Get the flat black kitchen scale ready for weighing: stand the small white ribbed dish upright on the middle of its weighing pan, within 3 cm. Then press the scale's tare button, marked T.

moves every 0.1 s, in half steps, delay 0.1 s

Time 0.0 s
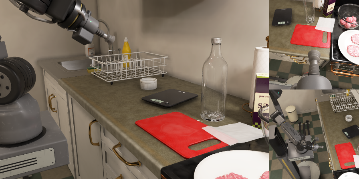C515 R484515409568555548567480429040e377465426

hold
B500504500
B500513500
B500525500
B500537500
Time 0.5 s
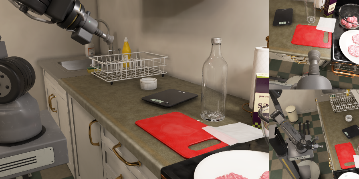C515 R483515411568555549567480429040e376465429

B500547499
B500555499
B500560499
B500562500
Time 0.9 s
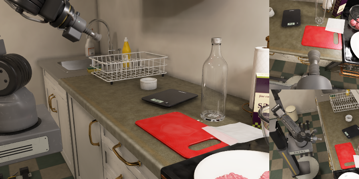C515 R472515432568555548567480429040e366465446

B500561500
B500558499
B500553499
B500545500
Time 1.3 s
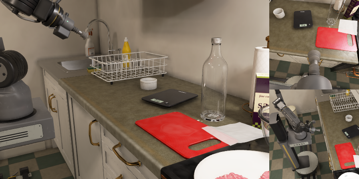C515 R459515456568555548567480428040e354465471

B500534500
B500523500
B500511500
hold
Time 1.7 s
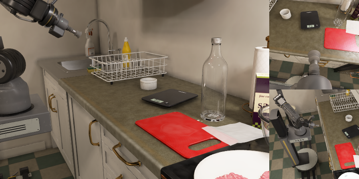C515 R453515468568555548567480428040e346465485

hold
R514502516496498500500 B500501500
R530506538492496499500
R546510557488492499500
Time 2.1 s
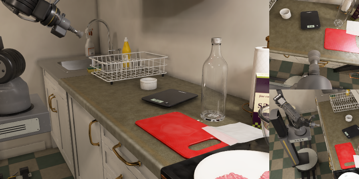C515 R455515470568556548567478430040e347465486

R557512569484490498500
R562516579482490498500
R563520586482490498500
R563524588482488498500
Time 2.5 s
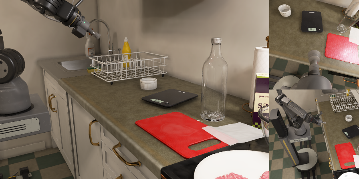C515 R466518484565560546572471437040e354462485

R559526587482488498500
R556528589482488498500
R554528591482488498500
R552532590484488500500
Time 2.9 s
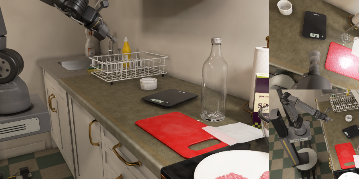C515 R481525506561567543577461450040e368459486

R548536592484486500500
R546538592484486500500
R544538591484488500500
R540542593484488500500
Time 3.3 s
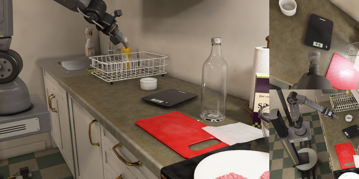C515 R491533527556572540582456464040e384459491

R538544593486486500500
R536544593486486502500
R534546592486486502500
R530550592486486502500
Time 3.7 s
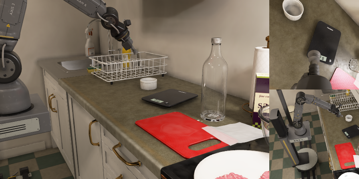C515 R499541545552577537585454476040e401462499

R528552590488488503500
R526552589488488503500
R524552591488486503500
R522552587488486503500
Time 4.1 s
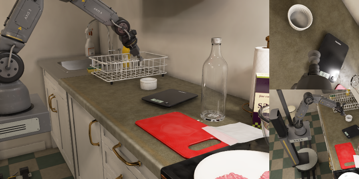C515 R506554568545583533589455492040e414471514

R519550581490488503500
R513542568492490503500
R509532549494492501500
R505516525
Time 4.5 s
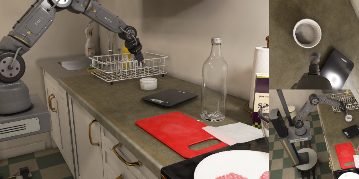C515 R510564585540586530590457503040e423482528

hold
R500500500500500500500
hold
hold
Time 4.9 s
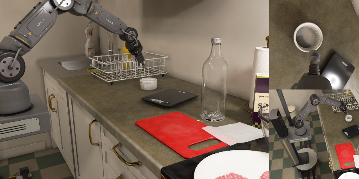C515 R510565587540586530590457504040e424485530

R502512502495500508460
R503524506488500517500
R507536513483500522500
R507542513481498526500
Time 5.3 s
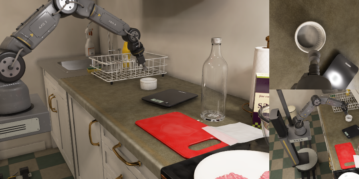C515 R511569588533591524593465507040e426488532

R507546513479498530500
R507548513479498530500
R505554511481500524500
R505562507486500519500
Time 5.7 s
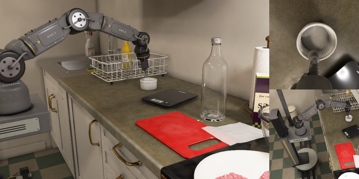C515 R512580591512599509598487512000e435506539

R504560504493500509500
R500554502498500504500
R498538500
R500526500
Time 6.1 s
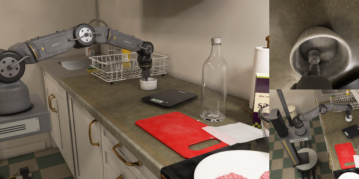C515 R512592592505600504599495512000e440521542

R500512500
hold
hold
R500498500
R500484500
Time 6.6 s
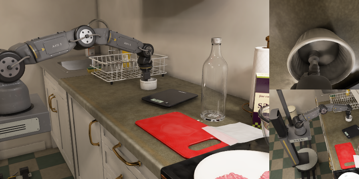C515 R513593592505600504599495512000e441523542

R500464500
R500448500
R500448500
R500458500
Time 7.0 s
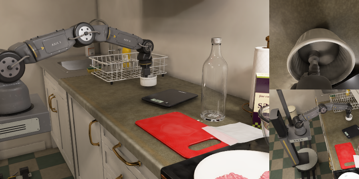C515 R513587592505600504599494512000e440520541

R500476500
hold
hold
R500498500
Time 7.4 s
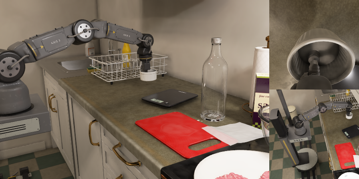C515 R513581592505600504599495512000e439517541

R500498498
R508498483500502498500
R518500464500506498500
R526500445500512500500
R534500429500514500500
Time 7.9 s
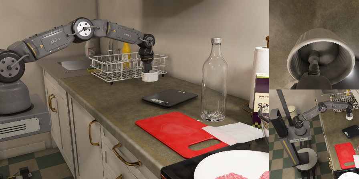C515 R515581586506600504599494509000e440515539

R537500420500514500500
R540500412500516500500
R542500410500518500500
R542500410500518498500
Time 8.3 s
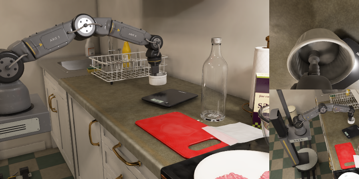C515 R524582568506600503600494497000e443512532

R542502410500516498500
R542502412500516500500
R539504420500516500500
R532508431500514500500
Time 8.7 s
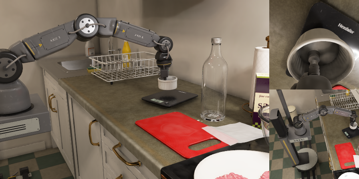C515 R532582550507600503599494485000e448512524

R519518456500508498500
R510530481500504498500
R503528494
R500520498500500500500
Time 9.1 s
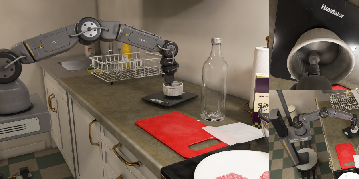C515 R537587540507600502597493478000e452515519

R500508500
hold
hold
R500504500500500500530
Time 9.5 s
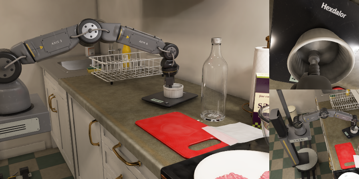C515 R538589540507600502597494478000e452517519

R500502500
R500500500
R500496500500500498500
R502476498501498492500
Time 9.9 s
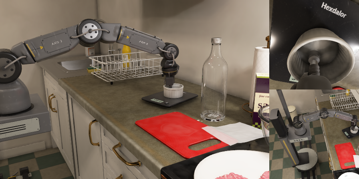C515 R538589540507600502597494478040e452517519

R504456496502496486500
R507438491502496480500
R508430485501496474500
R501446474501494470500
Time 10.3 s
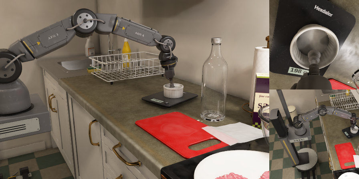C515 R539578538519598503596482480040e448508519

R494468463501492470500
R489486453499494470500
R488496448499494470500
R486502448502494468500
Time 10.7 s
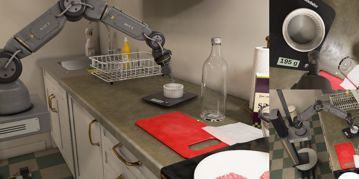C515 R537572529541591506590460485040e440492516

R486506448502494468500
R487508450501494472500
R489510454501494474500
R492510463500496478500
